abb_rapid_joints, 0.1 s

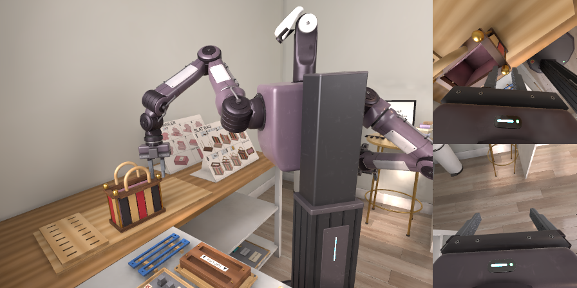R joints -49 31 12 126 25 -60 51, 322 -478 -6, 40 -55 -73, -81 -59 0, 110. L joints 129 4 98 128 54 25 -53, 195 513 172, -5 0 -100, -9 -100 0, 30. Torso joints 663. Base. Camera -743 419 542, 95 -14 -27, -16 -98 -6
T_ROB_R: MoveAbsJ [-49.1,31.2,12.0,126.3,24.7,-60.3,50.8], vmax, fine, tool0;
T_ROB_R: g_MoveTo 110.0;
T_ROB_L: MoveAbsJ [128.5,4.4,98.0,128.2,54.2,24.8,-52.7], vmax, fine, tool0;
T_ROB_L: g_MoveTo 29.9;
Set_torso [662.8];
Set_base [0.0,0.0,0.0];

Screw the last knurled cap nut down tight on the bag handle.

T_ROB_R: MoveAbsJ [-49.0,31.2,12.0,126.3,24.6,-60.3,50.8], vmax, fine, tool0;
T_ROB_L: MoveAbsJ [129.9,6.3,97.0,128.6,55.5,23.6,-54.5], vmax, fine, tool0;
